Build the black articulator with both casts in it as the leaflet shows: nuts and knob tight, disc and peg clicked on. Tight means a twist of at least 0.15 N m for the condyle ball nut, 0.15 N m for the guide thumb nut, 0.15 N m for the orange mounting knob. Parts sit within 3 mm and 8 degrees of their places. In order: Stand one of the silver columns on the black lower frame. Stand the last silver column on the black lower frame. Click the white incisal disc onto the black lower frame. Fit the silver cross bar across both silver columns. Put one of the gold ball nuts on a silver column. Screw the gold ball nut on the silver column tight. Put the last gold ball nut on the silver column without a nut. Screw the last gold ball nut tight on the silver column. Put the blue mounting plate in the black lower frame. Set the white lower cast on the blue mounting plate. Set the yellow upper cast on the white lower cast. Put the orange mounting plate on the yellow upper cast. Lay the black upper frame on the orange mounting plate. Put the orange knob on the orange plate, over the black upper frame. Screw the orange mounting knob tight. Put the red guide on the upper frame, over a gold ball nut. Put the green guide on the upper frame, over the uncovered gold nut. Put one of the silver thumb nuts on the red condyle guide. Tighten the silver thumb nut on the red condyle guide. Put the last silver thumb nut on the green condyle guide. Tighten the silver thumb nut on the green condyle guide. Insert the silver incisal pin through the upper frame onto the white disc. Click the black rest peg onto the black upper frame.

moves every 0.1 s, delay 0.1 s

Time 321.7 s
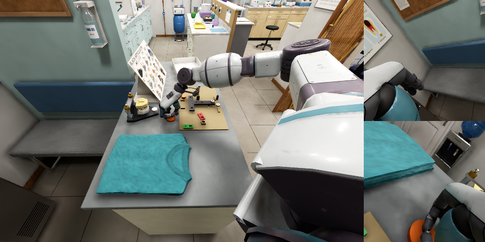C545 R486643394500600500408500461000t524545632i528566634m509554590e604549365 L362528300500600501573501432119t522514652i530370654m506370654e359547196 E453545

Ri501493497m500500496
Rm500500496
Rm500500496
hold
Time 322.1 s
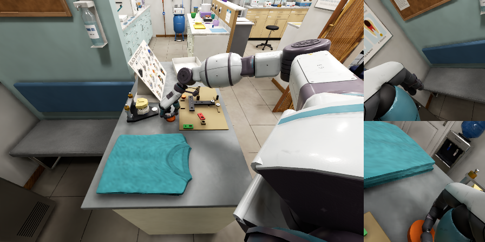C545 R486643394500600500408500461000t524546632i528566634m509554585e604549365 L362528300500600501573501432119t522514652i530370654m506370654e359547196 E453545

R500499500m500500496
R500497500
R500494500m500501497
R499490500t502509497i502492496m500501498
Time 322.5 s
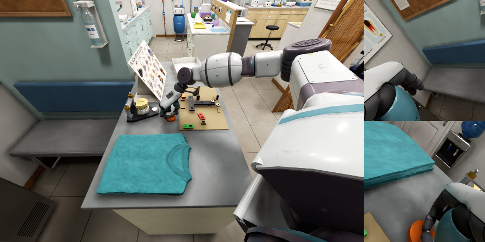C545 R486643394500600500408500461000t524546632i528566634m509554581e604549365 L362528300500600501573501432119t522514652i530370654m506370654e359547196 E453545

R499484500
R499478500m500501499
R494470502
R486463504500499500500
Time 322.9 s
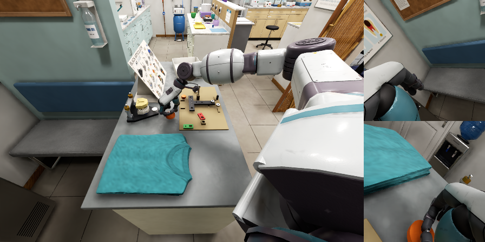C545 R485635395500600500408500461000t524546633i529566635m509555579e606548364 L362528300500600501573501432119t522514652i530370654m506370654e359547196 E453545

R474461507500498500500
R463465510500497500500e469493515
R455473512499497499500e457493519
R450479514500497499500e452494519
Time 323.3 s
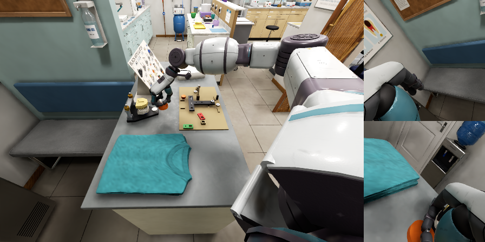C545 R474621398499600500409500459000t524546633i529566635m509556579e599546367 L362528300500600501573501432119t522514652i530370654m506370654e359546196 E453545

R450485514500497500500e451497517
R452489514500497501500
R457493512500498501500
R464498510501498500500
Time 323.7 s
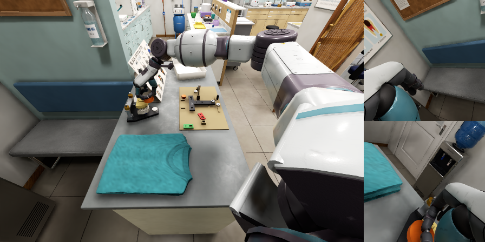C545 R454614403500600499411499455000t524547633i529566635m509556579e580544374 L362528300500600501573501432119t522514652i530370654m506370654e359546196 E453545

R475505507
R485510504
R495510502
hold
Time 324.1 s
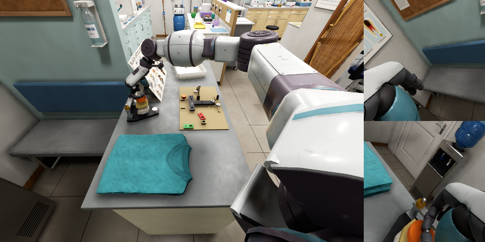C545 R445617406500600500411500454000t524547633i529566635m509556579e568546376 L362528300500600501573500432119t522514652i530370654m506370654e359546196 E453545

hold
hold
R499500499
hold
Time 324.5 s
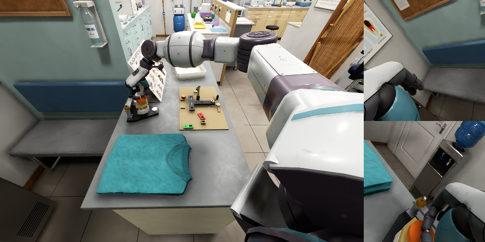C545 R445617406500600500411500454000t524547633i529566635m509556579e568546376 L362528300500600501573501432119t522514652i530370654m506370654e359546196 E453545

hold
hold
R500500500
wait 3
R500501501499499503500
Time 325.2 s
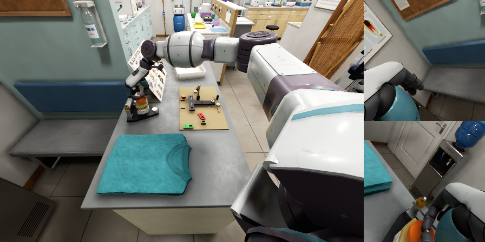C545 R445617406500600500411500454000t524547633i529566635m509556579e567546376 L362528300500600501573501432119t522514652i530370654m506370654e359546196 E453545

R501502501499499505500
R502503502499499505500
R501502501e503499499
R500503501
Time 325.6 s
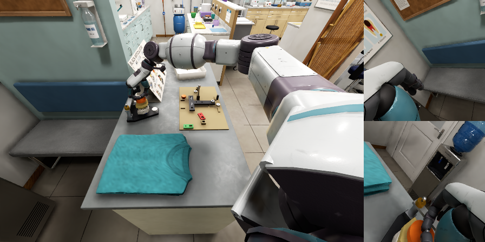C545 R445618406494600499412494452000t524547633i529566635m509556579e569548376 L362528300500600501573501432119t522514652i530370654m506370654e359546196 E453545

R499502500t503508496i500491495
R500505499
R500505500
R500500500
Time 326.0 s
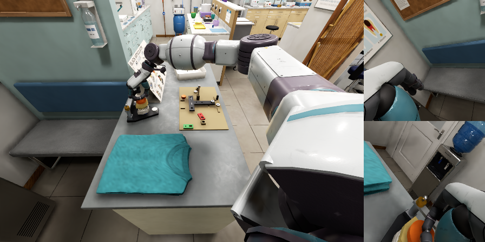C545 R444620406494600499412494452000t525546633i528566635m509556579e569548376 L362529300500600501573500432119t522514652i530370654m506370654e359547196 E453545

hold
hold
hold
hold
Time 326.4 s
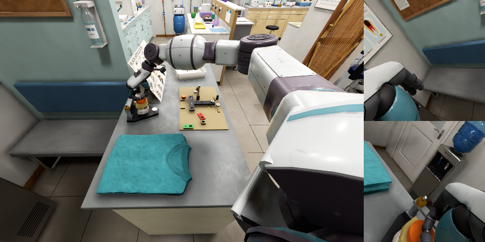C545 R444619406494600499412494452000t525546633i528566635m509556579e569548376 L362529300500600501573501432119t522514652i530370654m506370654e359547196 E453545

L500500500
R501500501500502500500
R501500501500506500500
R501500500500510500500
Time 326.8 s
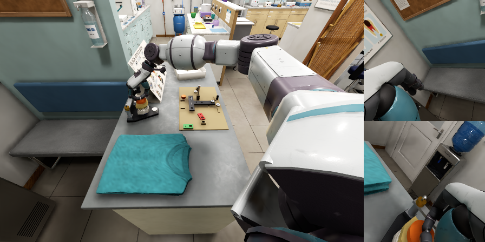C545 R444619406494600499411494454000t525546633i528566635m509556579e569548376 L362529300500600501573501432119t522514652i530370654m506370654e359547196 E453545

R501501500500513500500
R501501500500514500500
R501500500500513500500
R500500500501513500500
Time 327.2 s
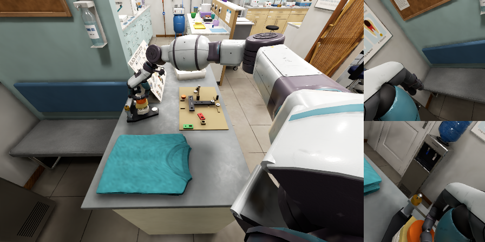C545 R445620406495600500405495471000t525546633i528566635m509556579e573547376 L362528300500600501573501432119t522514652i530370654m506370654e359547196 E453545

R500500501501513501500
R500501500500513501500
R501501500500513500500
R501500500500513500500
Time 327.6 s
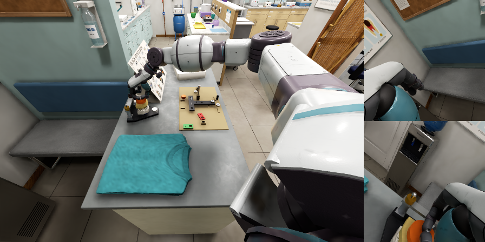C545 R445620407494600501401494488000t525546633i528566635m509556579e577546375 L362529300500600501573500432119t522514652i530370654m506370654e359547196 E453545

R501500500501513500500
R501501501501513501500
R500501500500513500500
R501500500500512500500
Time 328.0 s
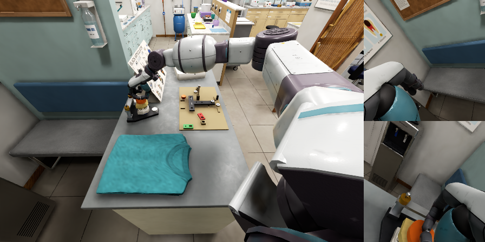C545 R445620407494600502400494507000t525546633i528566635m509556579e580544374 L362529300500600501573501432119t522514652i530370654m506370654e359547196 E453545

R500500500500508500500
hold
hold
hold
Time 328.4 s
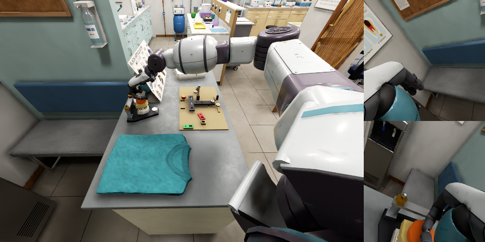C545 R445620407495600502401495516000t525546633i528566635m509556579e582543374 L362529300500600501573501432119t522514652i530370654m506370654e359547196 E453545

R500500500501503500500
R500501501500509500500
R500501500500513500500
R500501500500514500500
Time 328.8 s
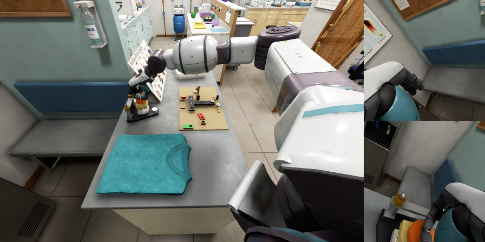C545 R445620407495600503403495524000t525546633i528566635m509556579e582542374 L362528300500600501573501432119t522514652i530370654m506370654e359547196 E453545

R501501500501514500500
R501501500501515500500
R501501500500515500500
R500501500500514501500
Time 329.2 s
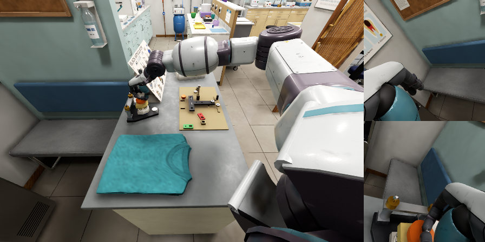C545 R446620407496600504410494543000t525546633i528566635m509556579e583542373 L362529300500600501573501432119t522514652i530370654m506370654e359547196 E453545

R500501500500514500500
R501501500501514500500
R500501499501515500500
R501501500500515500500
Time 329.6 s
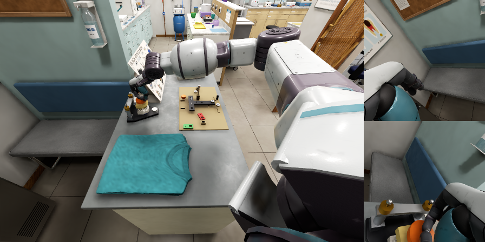C545 R446620407496600505420494560000t525546633i528566635m509556579e582543374 L362529300500600501573501432119t522514652i530370654m506370654e359547196 E453545

R500501499500514500500
R501501500500514500500
R500501500501514499500
R501502500501515499500
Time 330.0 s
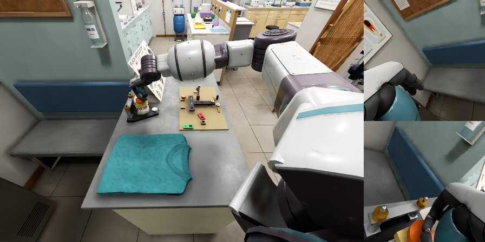C545 R446620407497600505434494575000t525546633i528566635m509556579e580544374 L362529300500600501573501432119t522514652i530370654m506370654e359547196 E453545

R500501499500514500500
R500501499500514500500t501508497i502491495
R500501500500511500500
hold
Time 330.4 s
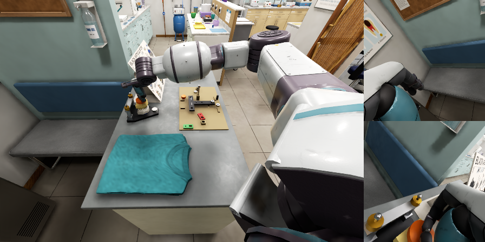C545 R446620407498600506450494587000t524546633i528566635m509556579e576545375 L362529300500600501573501432119t522514652i530370654m506370654e359547196 E453545

hold
hold
R500501499500504499500
R500501499500509499500
R500501498501513500500
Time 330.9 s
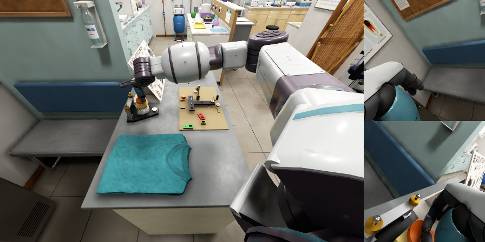C545 R447620407498600506454494589000t524546633i528566635m509556579e575546375 L362528300500600501573501432119t522514652i530370654m506370654e359547196 E453545

R500501499501514500500
R501501499500514500500
R500501500500515499500
R500501500500515499500
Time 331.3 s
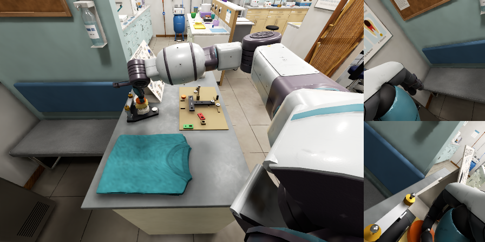C545 R447620406499600506472494596000t524546633i528566635m509556579e570547376 L362529300500600501573501432119t522514652i530370654m506370654e359547196 E453545

R500501500500515500500
R500501499500514500500
R500501499501514499500
R500501499501512499500
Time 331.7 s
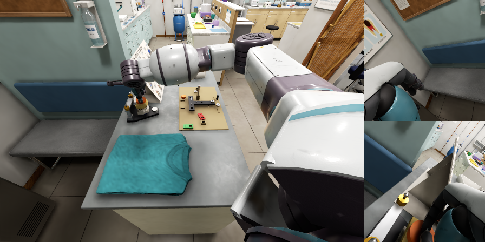C545 R447620406500600506492494599000t524546633i528566635m509556579e565548377 L362529300500600501573501432119t522514652i530370654m506370654e359547196 E453545

R499501499500509499500
R500501500500506500500
R500501500500505500500
R500501500500504500500
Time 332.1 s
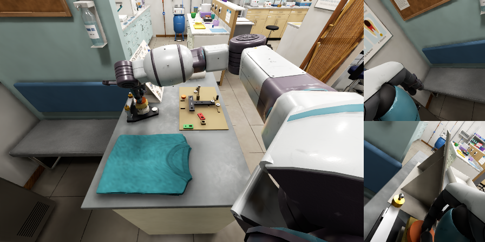C545 R447620406502600506505493600000t524546633i528566635m509556579e560549377 L362529300500600501573501432119t522514652i530370654m506370654e359547196 E453545

R500501500500505499500
R500501500500507499500
R500501500500511500500
R500501500500514500500
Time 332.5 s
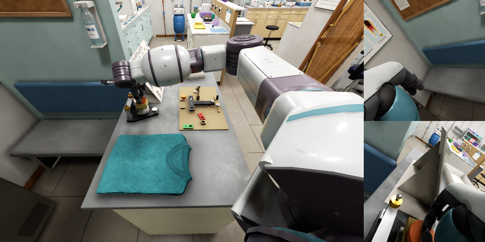C545 R447620406502600506513493599000t524546633i528566635m509556579e557549378 L362528300500600501573501432119t522514652i530370654m506370654e359547196 E453545

R500500500500515500500
R499501499500514499500
R500501500500514499500
R499501499500511499500
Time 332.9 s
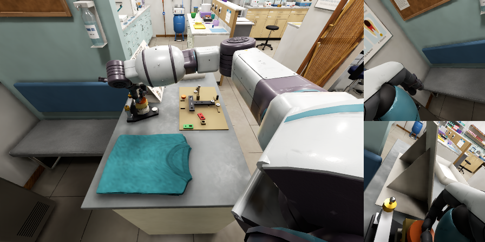C545 R447620405503600506532494595000t524546633i528566635m509556579e552551378 L362529300500600501573501432119t522514652i530370654m506370654e359547196 E453545

hold
hold
hold
R500501500500501500500
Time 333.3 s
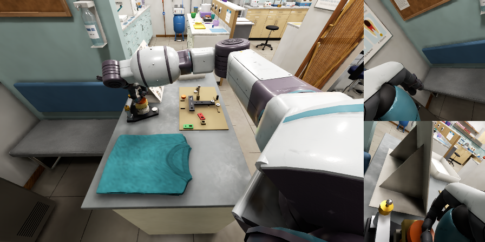C545 R447620405504600505541493591000t524546633i528566635m509556579e548552378 L362529300500600501573501432119t522514652i530370654m506370654e359547196 E453545

R499501500500506500500
R499500500500511500500
R499501500500514500500
R499501500500514500500
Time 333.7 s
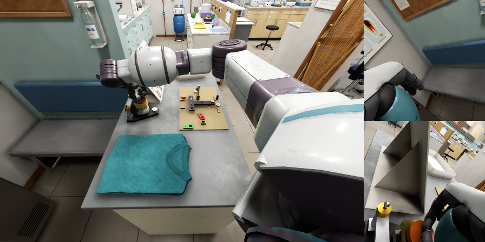C545 R447620405505600505550494586000t524546633i528566635m509556579e546553377 L362528300500600501573501432119t522514652i530370654m506370654e359547196 E453545

R499501499500514500500t503508497
R500501499500515500500
R500501500500515500500
R499501500500514499500
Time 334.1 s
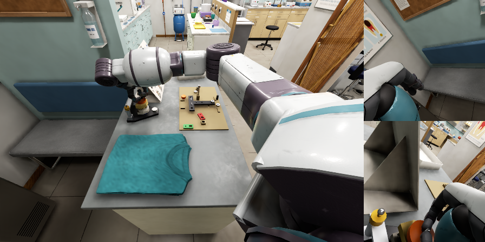C545 R447620405505600504567494574000t524546633i528566635m509556579e540555377 L362528300500600501573501432119t522514652i530370654m506370654e359547196 E453545

R499501500500514499500
R499501499500514500500
R499501499500515500500
R500499500500515500500
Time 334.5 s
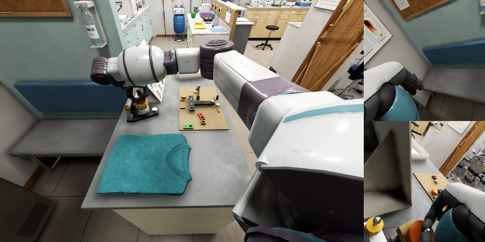C545 R447620404506600503580494559000t525546633i528566635m509556579e535553376 L362529300500600501573501432119t522514652i530370654m506370654e359547196 E453545

R499499500500514500500
R500500500500514500500
R499501499499514500500
R499502500499514500500
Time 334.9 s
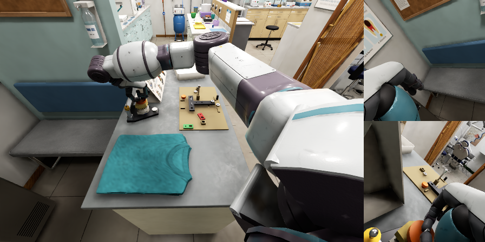C545 R447620404506600502591494542000t524546633i528566635m509556579e529547376 L362528300500600501573501432119t522514652i530370654m506370654e359547196 E453545

R500502500500514500500t503507497i501492495
R500500500500513500500t502504498i500495497m500500499
R500500500500508499500t502503499i500496498
hold
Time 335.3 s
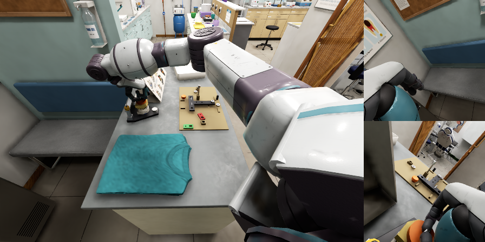C545 R447620404506600501597494524000t524545633i528566635m509556578e525544375 L362529300500600501573501432119t522514652i530370654m506370654e359547196 E453545

R500500500i501497498
hold
hold
R500500500500498500500
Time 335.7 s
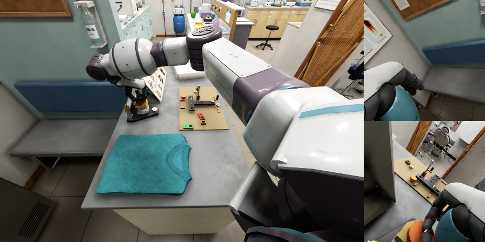C545 R447621404507600501597493523000t524545633i528566635m509556578e523543375 L362528300500600501573501432119t522514652i530370654m506370654e359547196 E453545

R500501500500495500500
R500501500500492500500
R501502501500491500500
R501502501500491500500
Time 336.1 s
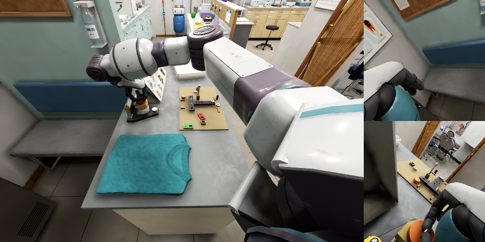C545 R447621404507600501595493531000t525545633i528566635m509556578e524543375 L362529300500600501573501432119t522514652i530370654m506370654e359547196 E453545

R501501501500492500500
R500501501500493500500t502505498i501495497
R500502501500493500500t502506498i501494497
R500502500500494500500
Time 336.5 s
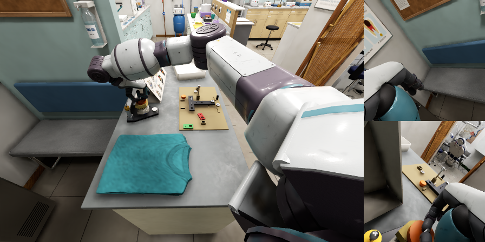C545 R447621404507600502591493541000t525545633i528566635m509556578e527542376 L362529300500600501573501432119t522514652i530370654m506370654e359547196 E453545

R501501500500495500500
R501501501500496500500t502507498i501493496
R500501501t502508497i501492495
Ri501491495
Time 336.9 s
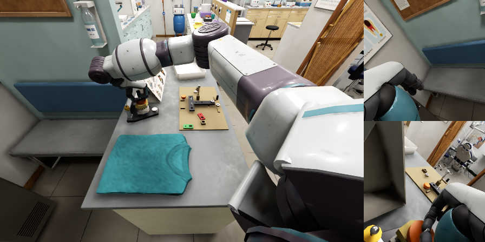C545 R447621404506600502588493547000t525546633i528566635m509556578e528541376 L362529300500600501573501432119t522514652i530370654m506370654e359547196 E453545

hold
hold
R500501500500498500500t502510495i502490494m500500501
R500501500500496500500t502512495i502489494e501491500
R500501501500493500500i502488493e502484500
